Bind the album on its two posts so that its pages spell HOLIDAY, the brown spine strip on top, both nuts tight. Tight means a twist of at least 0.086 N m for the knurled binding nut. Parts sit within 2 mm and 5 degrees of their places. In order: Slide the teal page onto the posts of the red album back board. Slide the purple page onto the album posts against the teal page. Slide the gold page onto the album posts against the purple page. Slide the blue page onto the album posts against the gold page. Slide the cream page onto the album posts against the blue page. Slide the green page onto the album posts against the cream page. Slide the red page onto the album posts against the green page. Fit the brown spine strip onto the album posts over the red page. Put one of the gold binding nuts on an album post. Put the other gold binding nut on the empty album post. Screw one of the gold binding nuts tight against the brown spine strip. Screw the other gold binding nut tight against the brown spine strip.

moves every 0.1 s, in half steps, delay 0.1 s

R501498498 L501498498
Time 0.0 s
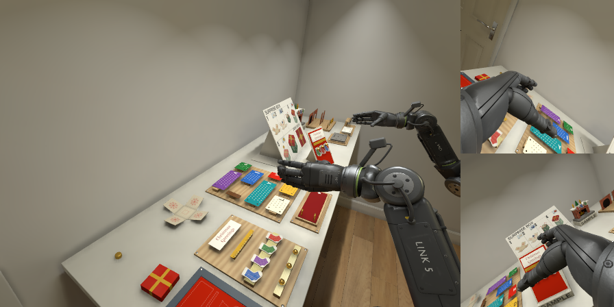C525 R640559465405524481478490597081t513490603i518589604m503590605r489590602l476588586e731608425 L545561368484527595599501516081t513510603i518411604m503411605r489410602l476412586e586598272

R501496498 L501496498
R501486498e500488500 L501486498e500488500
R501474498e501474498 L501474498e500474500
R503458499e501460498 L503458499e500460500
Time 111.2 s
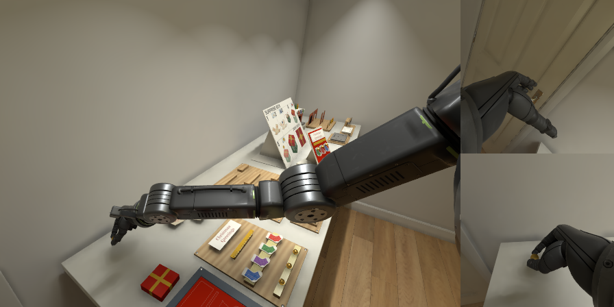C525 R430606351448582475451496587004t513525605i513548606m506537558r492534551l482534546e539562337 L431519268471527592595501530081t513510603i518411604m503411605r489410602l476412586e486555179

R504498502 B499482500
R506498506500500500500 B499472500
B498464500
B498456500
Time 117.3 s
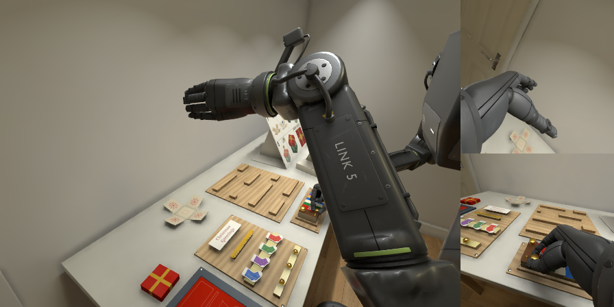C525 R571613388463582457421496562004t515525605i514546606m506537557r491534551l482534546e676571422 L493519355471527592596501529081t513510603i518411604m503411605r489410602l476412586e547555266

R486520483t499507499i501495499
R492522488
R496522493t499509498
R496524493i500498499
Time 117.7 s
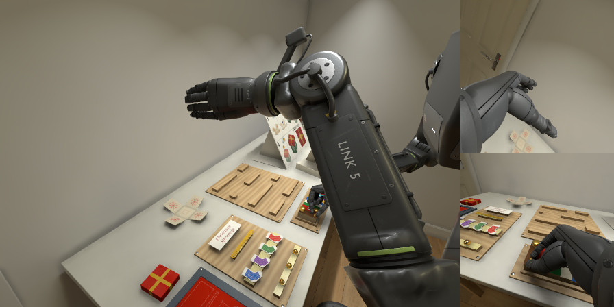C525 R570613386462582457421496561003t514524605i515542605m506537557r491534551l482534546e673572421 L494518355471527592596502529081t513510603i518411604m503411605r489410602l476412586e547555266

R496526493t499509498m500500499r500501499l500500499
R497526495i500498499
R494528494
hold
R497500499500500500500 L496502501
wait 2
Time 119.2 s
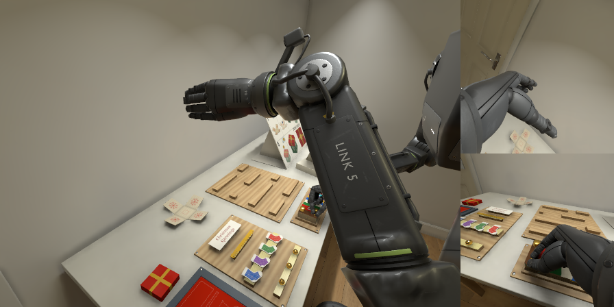C525 R570613386462582456421496561000t513526605i515540604m506537556r491535550l482534545e674572421 L493519355471527592596501529081t513510603i518411604m503411605r489410602l476412586e547555266

Rt500503499i499508501m500500504r500500502l500500503
Rt500501500i498511502m499500505r500498503
Ri498510502m499500505r500498503
Rt500501500i499506501m500500502r500499503l500500501
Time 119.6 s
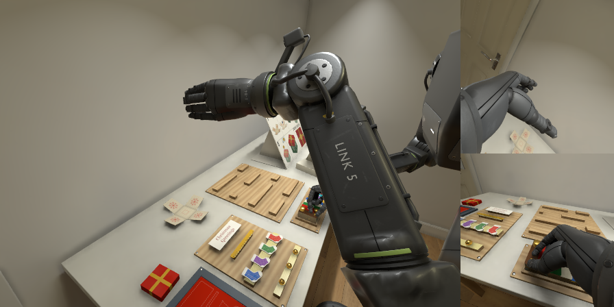C525 R570613386462582457421496561005t513525605i513548605m505537560r491534552l482533548e674572421 L493519355471527592596501529081t513510603i518411604m503411605r489410602l476412586e547555266

R503498501i499504500m500500501l500500501
R505486504t500496499i499510500
R509472506t500493499i499511500r500500501l501500501
R520472520500502500500i500507500
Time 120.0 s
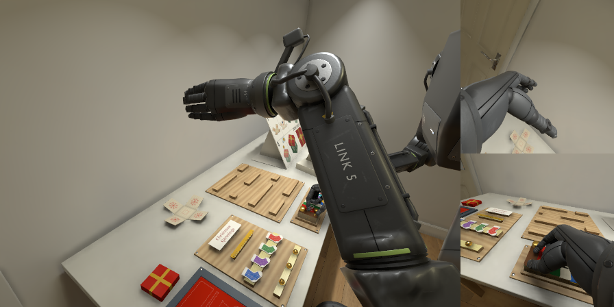C525 R570611387462582457421496561010t513524604i513556605m505537562r491533555l481534549e674572421 L493519355471527592596501529081t513510603i518411604m503411605r489410602l476412586e547555266

R535480535t500497500i500502500
R541490540499504498500
R536494536l500499501
R524498522
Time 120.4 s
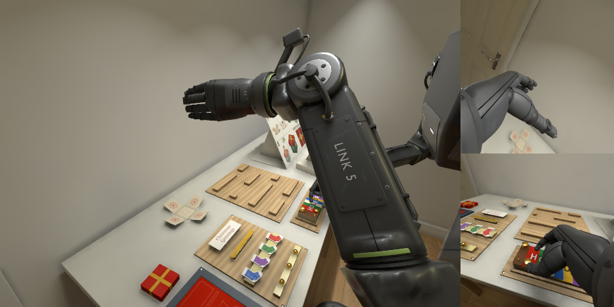C525 R575608392462582457422497563017t512519604i513560605m505537562r491533555l482533549e679568426 L493519355471527592596501529081t513510603i518411604m503411605r489410602l476412586e547555266

R512498511
hold
hold
hold
R493506486500502500500e488512489
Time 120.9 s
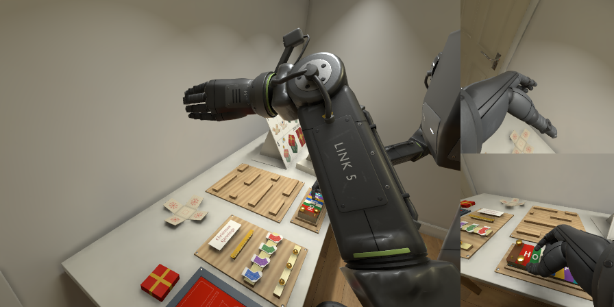C525 R577608395462582457422497563017t512519604i513560605m505537562r491533555l482532550e682565428 L493519355471527592596501529081t513510603i518411604m503411605r489410602l476412586e547555266

R484512472500504500500
R479516468
R482518473
R492520484500502500500
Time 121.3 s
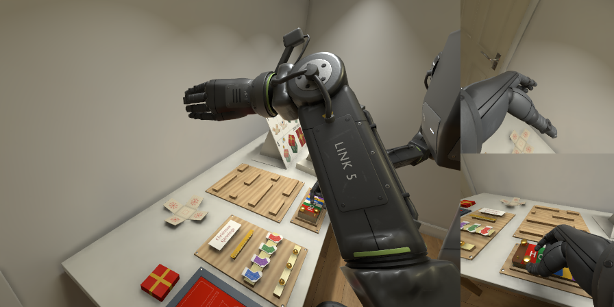C525 R575609391461582458423497564017t512519604i513560605m505537562r491533555l482532550e680568424 L493519355471527592596501529081t513510603i518411604m503411605r489410602l476412586e547555266

R497520492
R502514499
R503508501
hold
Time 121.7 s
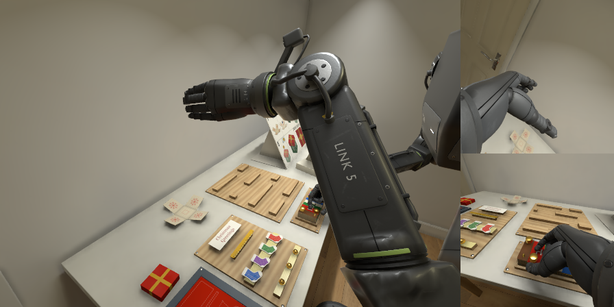C525 R574613389461582458424497565017t512519604i513560605m505537562r491533555l482532550e678570421 L493519355471527592596501529081t513510603i518411604m503411605r489410602l476412586e547555266

Rt500502500i500497500
Rt500504500i500495500
Rt500504500i500495500
Rt500504500i500494500
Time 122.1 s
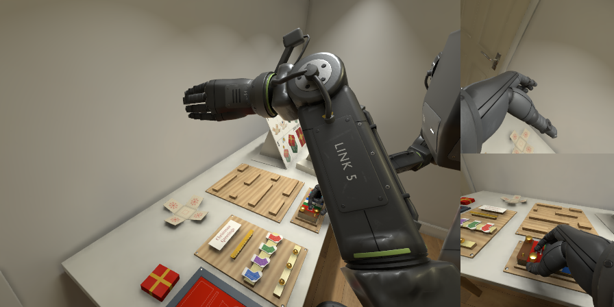C525 R574613389461582458424497565014t513521604i513558605m505537562r491533555l482532550e678570421 L493519355471527592596501529081t513510603i518411604m503411605r489410602l476412586e547555266

R502500499t500504500i500494500
Ri500494499
Rt500503500i501493499
Rt500504500i501494500
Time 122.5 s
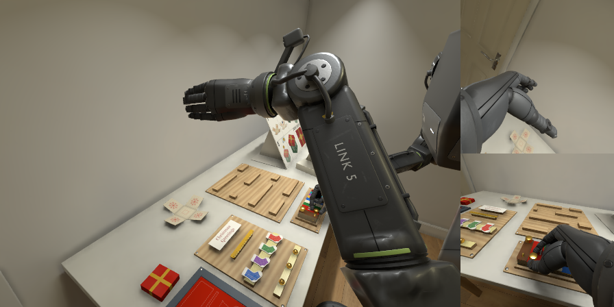C525 R574613389461582458424497565007t513525604i513553606m505537562r491533555l482532550e678570421 L493519355471527592596501529081t513510603i518411604m503411605r489410602l476412586e547555266

Rt500501500i500498500
Rt500506498i500495498m500500499r500501498l500501498
R502498499m500500497r500500497l501500498
R502490499t501507498l501500498
